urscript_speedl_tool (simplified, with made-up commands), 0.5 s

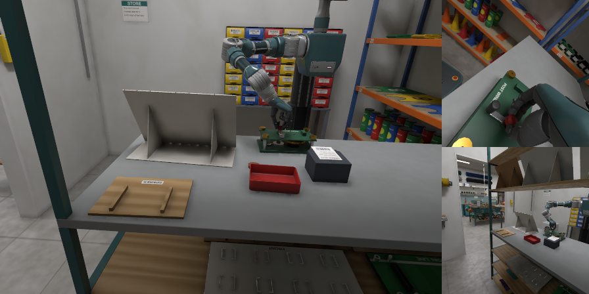R 265 352 1076, 2 100 0, 100 -2 3, 12, tips 15 33 124, 23 61 125, 6 59 125, -10 43 56, -22 42 51. Base. Camera 455, 1 39 92, 100 -2 0

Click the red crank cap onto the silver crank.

speedl(in_tool([0.000, 0.000, 0.013, 0.00, 0.00, 0.00]), a=5)
rq_move(255)
set_thumb([0.003, 0.031, -0.016])
set_index([-0.001, -0.017, -0.009])
set_middle([0.000, -0.013, -0.005])
set_ring([0.000, -0.001, 0.002])
set_little([0.000, 0.000, 0.000])
set_base([0.000, 0.000, 0.000])
